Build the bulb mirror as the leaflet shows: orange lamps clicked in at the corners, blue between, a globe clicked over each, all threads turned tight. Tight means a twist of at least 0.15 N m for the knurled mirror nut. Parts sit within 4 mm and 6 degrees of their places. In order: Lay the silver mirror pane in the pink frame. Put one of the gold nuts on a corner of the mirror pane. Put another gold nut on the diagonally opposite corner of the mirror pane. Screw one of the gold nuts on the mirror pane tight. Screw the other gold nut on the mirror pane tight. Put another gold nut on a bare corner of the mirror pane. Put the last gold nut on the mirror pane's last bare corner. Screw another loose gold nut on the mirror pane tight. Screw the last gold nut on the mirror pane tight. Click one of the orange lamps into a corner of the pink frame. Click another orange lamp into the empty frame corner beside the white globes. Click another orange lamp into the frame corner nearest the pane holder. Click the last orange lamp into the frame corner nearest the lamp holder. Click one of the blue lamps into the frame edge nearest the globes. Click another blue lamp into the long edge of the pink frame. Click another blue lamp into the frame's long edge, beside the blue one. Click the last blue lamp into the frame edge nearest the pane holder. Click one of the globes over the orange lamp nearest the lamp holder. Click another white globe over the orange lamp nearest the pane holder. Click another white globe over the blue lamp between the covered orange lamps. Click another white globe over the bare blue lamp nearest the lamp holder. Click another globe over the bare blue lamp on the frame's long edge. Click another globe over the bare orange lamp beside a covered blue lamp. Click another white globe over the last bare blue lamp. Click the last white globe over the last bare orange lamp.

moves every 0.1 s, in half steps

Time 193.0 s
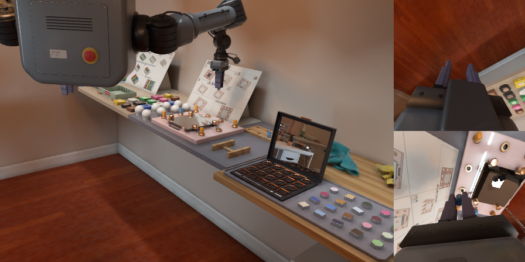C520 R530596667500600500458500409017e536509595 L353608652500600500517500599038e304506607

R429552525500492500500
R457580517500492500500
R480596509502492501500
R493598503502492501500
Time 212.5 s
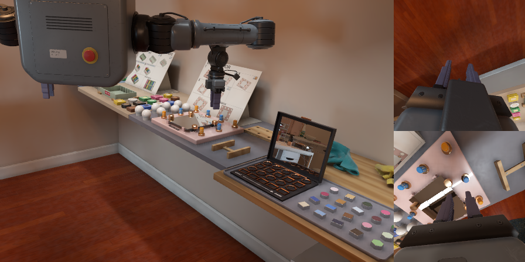C520 R526606623500600501528501404030e559524559 L334610635500600500498500600038e287510592

R453410532e479434546 L424508432500478500500
R455412532e475428541 L423508433500478500500e442544402
R461426526e475436534 L423508433498478499500e448554396
R466440522e476446528 L423510430497478501500
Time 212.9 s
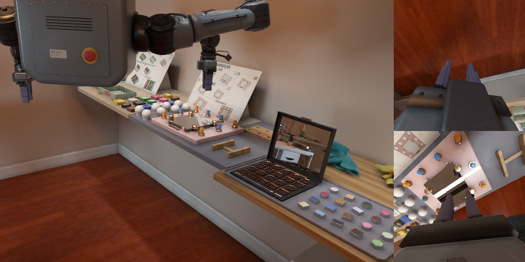C520 R517588629500600500528500404030e554509567 L317612620501600500481500598038e274519569

R470458519e476452525 L425512434499478502500
R475474518e478462522 L429514436500480500500
R487488511e487480513 L444520450500484500500e490536419
L464524467499488502500e494510455
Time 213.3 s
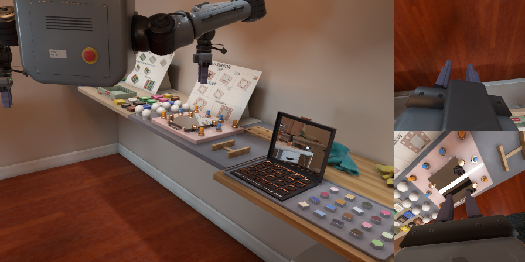C520 R512583632500600500528500404030e550501572 L303616608500600500467500594038e269530547

L483516485499492502500
R500500500
hold
L499500502
hold
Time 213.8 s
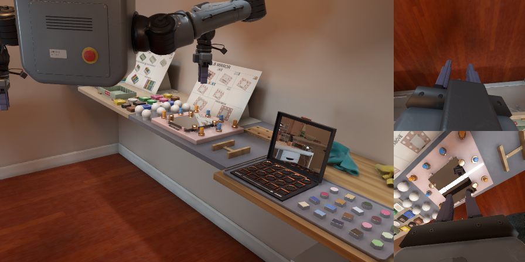C520 R512583632500600500528500404030e550501571 L301617607500600500465500594038e269530545

B500500495
B500500488
B500501480
B500501472
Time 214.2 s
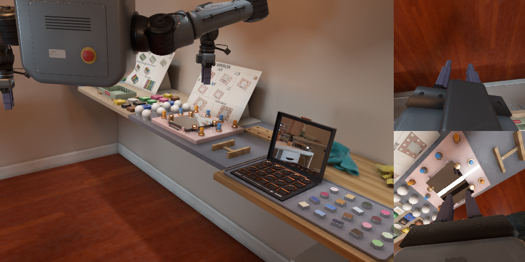C520 R517583628500600500523500403030e552501567 L305617612500600500469500595038e270530550

B500501464
B500501456
B501501449
B501501443
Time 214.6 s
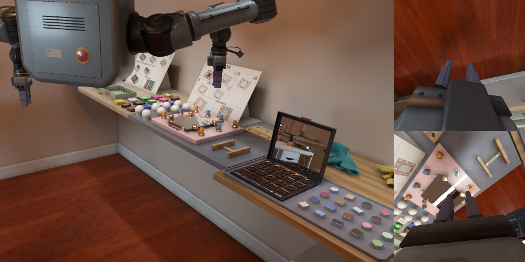C520 R530583612500600500509500400030e555501548 L317617628500600500483500599038e274530569

B500501438
B500502434
B500502429
B501502425
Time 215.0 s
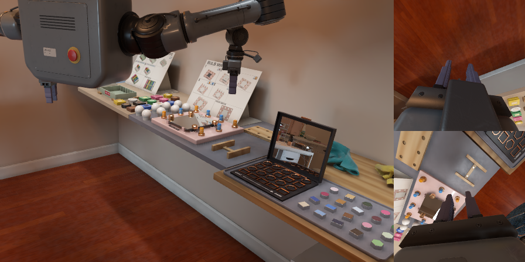C520 R542583590500600500491500400030e555501519 L337617644500600500502500600038e284530598

B501501423
B501501421
B500502420
B500502420
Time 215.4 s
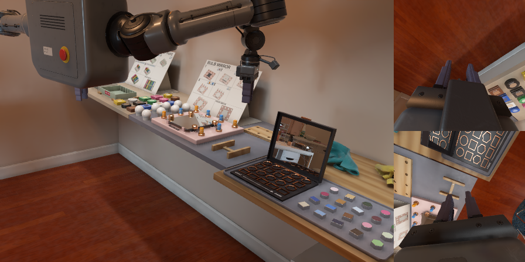C520 R553583553500600500464500407030e548502485 L371617662500600500529500596038e305530628

B500502421
B501502423
B501502426
B501502429
